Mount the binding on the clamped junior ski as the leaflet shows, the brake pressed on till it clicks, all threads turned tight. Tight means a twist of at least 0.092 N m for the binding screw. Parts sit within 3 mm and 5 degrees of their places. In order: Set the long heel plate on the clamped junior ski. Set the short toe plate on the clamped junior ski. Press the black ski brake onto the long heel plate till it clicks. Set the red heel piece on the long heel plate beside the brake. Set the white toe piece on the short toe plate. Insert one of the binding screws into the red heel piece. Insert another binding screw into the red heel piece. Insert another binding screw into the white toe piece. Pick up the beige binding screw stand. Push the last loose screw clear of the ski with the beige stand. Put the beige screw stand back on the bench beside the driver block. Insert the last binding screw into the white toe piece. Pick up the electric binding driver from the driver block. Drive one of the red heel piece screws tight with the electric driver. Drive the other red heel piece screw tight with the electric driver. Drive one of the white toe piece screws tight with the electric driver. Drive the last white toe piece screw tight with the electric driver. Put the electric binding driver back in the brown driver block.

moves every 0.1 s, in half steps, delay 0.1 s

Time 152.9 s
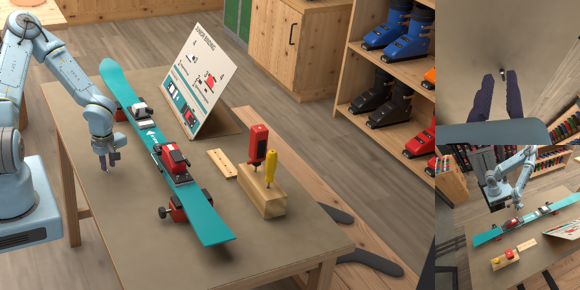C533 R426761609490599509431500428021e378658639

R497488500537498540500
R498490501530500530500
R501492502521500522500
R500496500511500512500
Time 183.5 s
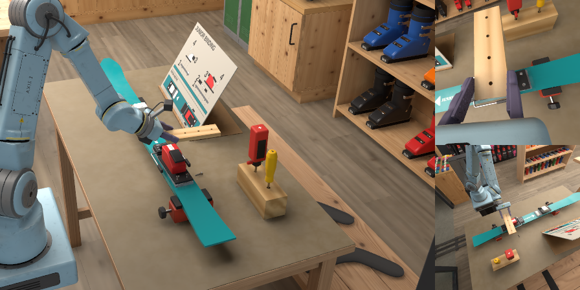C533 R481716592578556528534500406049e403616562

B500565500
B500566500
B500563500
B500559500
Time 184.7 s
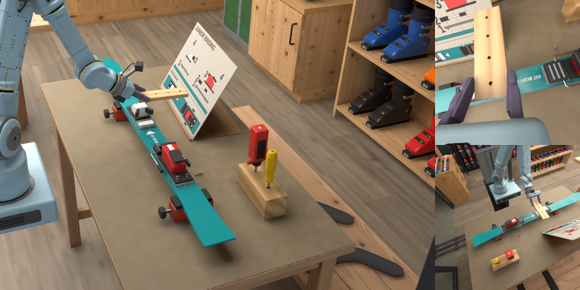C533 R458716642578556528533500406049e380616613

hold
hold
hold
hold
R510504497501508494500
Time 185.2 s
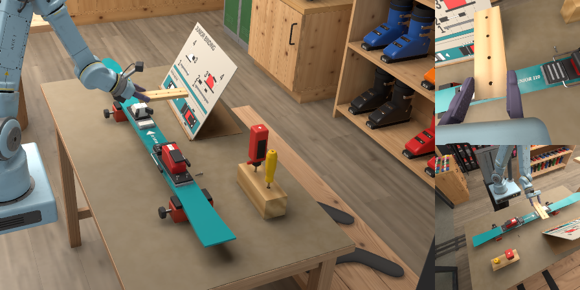C533 R458716642578556527533500406049e380616612

R522510496502516486500e489532558
R536518495503526478500e482556593
R547522492506534471500e476582618
R558526487503542468500e477604627
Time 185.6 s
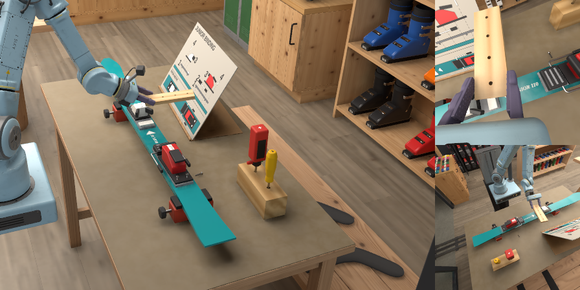C533 R465719641589543514516499401049e377628630

R560528487502546469500e483618620
R558528487500544477500e481618602
R546526488501538484500e483606578
R540524490499536488500
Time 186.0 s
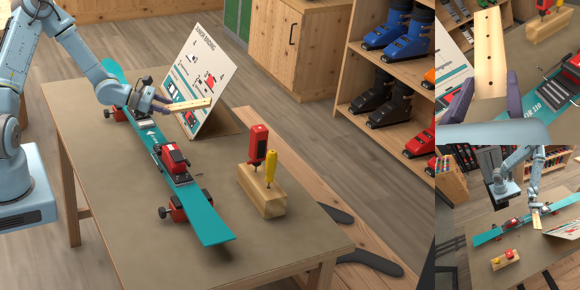C533 R478726637595526481481500402049e373651652

R541524492501534494500
R540524493503532500500
R537524490504532505500
R538528491503534508500
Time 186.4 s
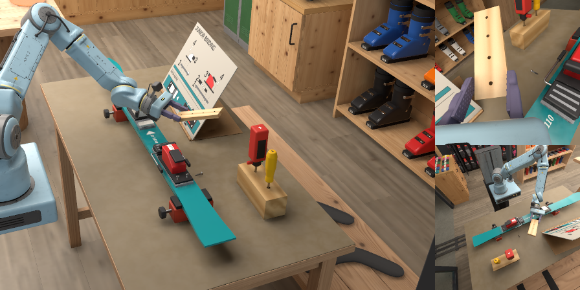C533 R486730636589526461460501408049e379663657

R547534490508540514500e600494473
R553540488516546521500
R555544486522546526500e613506461
R547548490525542526500e594528472
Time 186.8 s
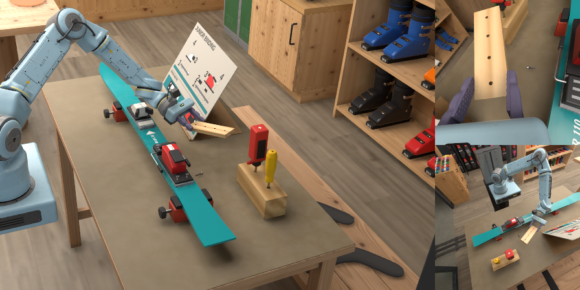C533 R496739633567542439432502427049e402663651

R536560495521534522500e570550487
R526570498514522515500e548564501
R512560499506510508500e523558510
R503542500e502540513
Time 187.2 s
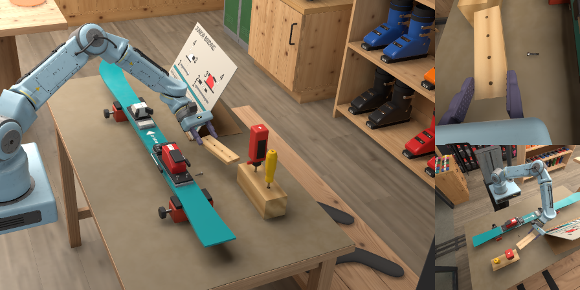C533 R502752632549556433420500440049e413675650

R500520500502500499500e497522510
hold
hold
hold
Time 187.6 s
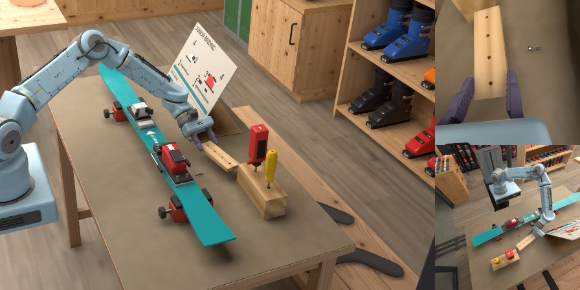C533 R502755632549556434420500440049e413678651

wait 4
R502498499
hold
hold
hold
R505514504e500520507
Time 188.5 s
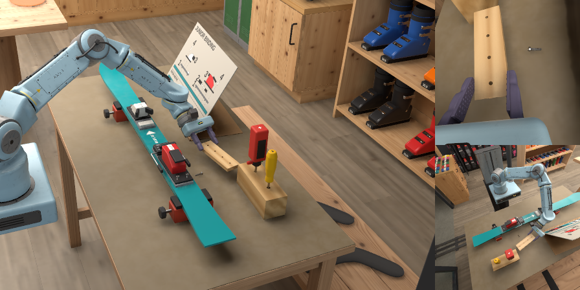C533 R502755632549556434420500440049e413678651

R509526506e501538512
R509532506e500544513
R505528504e497540512
R503520500e498524507
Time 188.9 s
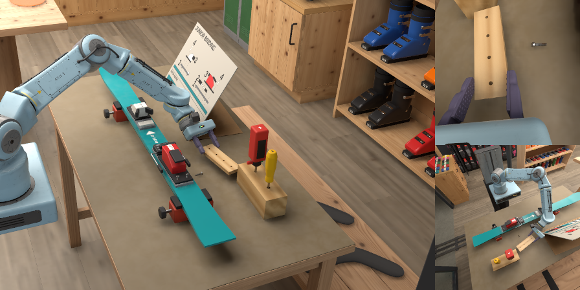C533 R504760633549556434420500441049e412686653

R500512500e500512503
R500508497
R500506500
R500506500
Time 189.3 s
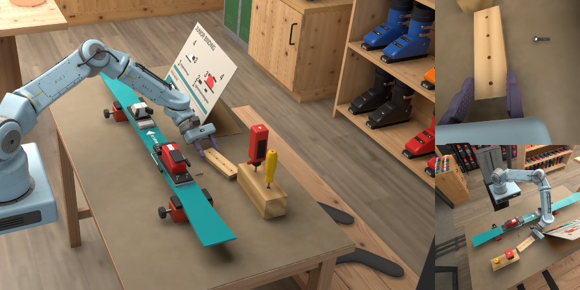C533 R504763633549556434420500440049e412688654

R500504500
R500504500
R500504500
hold
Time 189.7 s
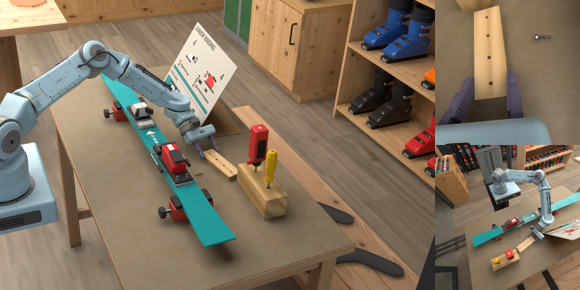C533 R504764633549556434420500440049e413689654

hold
hold
R500502500
R500504500500500500510
hold
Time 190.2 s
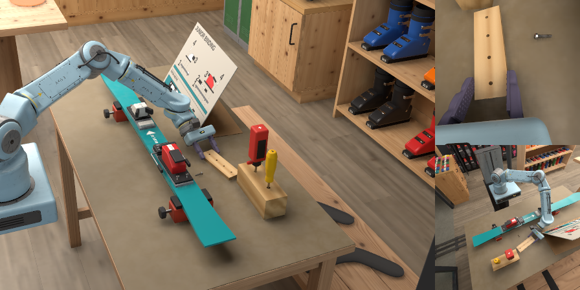C533 R504764633549556434420500440051e413689654

hold
hold
R500500500500500500507
R499500498
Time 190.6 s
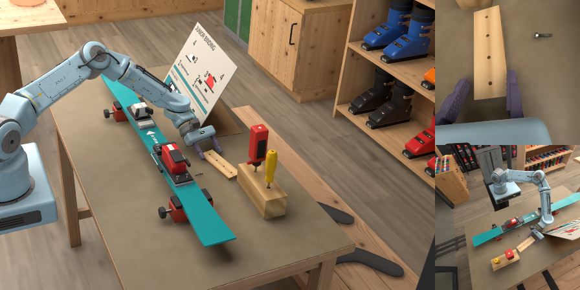C533 R504764633549556434420500440066e413689654

R496496495
R498482497
R499464498500498500492
R500440497501492502500
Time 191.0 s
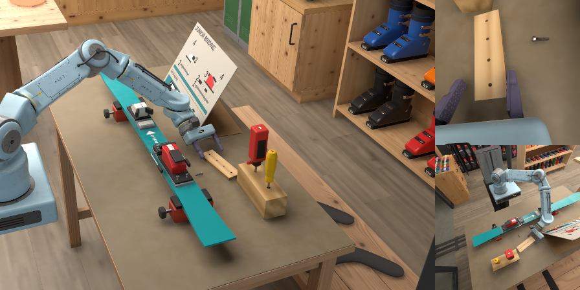C533 R504759632550556434421500439063e411686654

R502428493501482502469
R506446485502466503500e479428488
R508476481504454505473e482440489
R509494478505448506500e484452489
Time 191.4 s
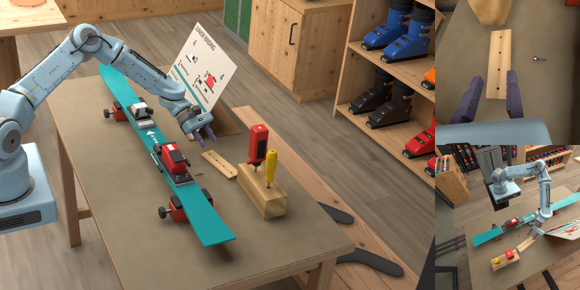C533 R505750630562559448436500423024e407672652

R507500480504446509500e493462488
R504504479506444515500
R503506480507444520500
R502504479506446525500
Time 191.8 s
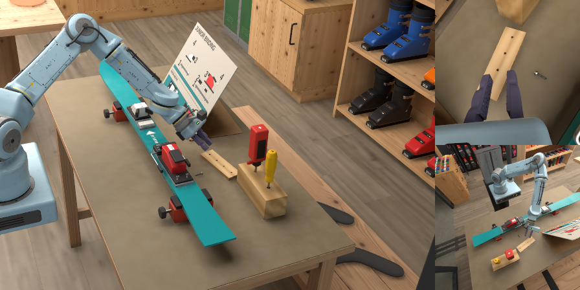C533 R506750625571567478472499404023e408664648

R502504479504446529500
R503502480502456529500e563436413
R501502484501466524500e557444412
R500502490500474520500e549454418
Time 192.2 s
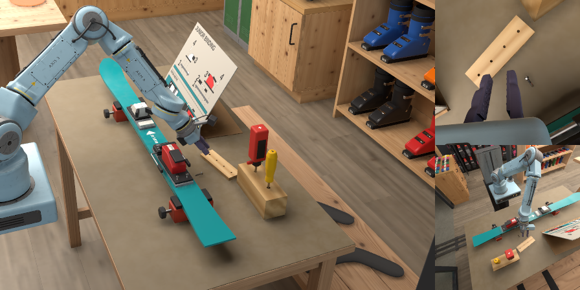C533 R506751621559581501505498400023e420651631

R500500490499476518500e538468434
R500500490497476520500e524490465
R498502487495472526500e515512496
R497504482492470529500e512528516
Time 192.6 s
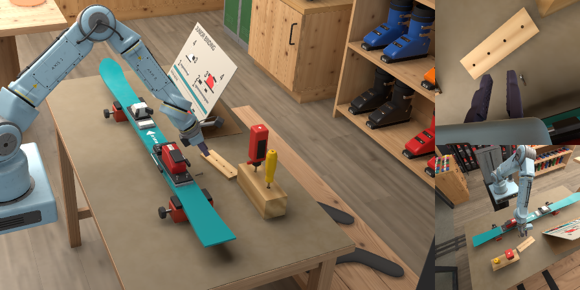C533 R505751619541591510527498404023e425648623

R496506481488466534500e512542526
R494506479483462538500e517556530
R496506478480462537500e522562526
R496504478482464536500e524560519
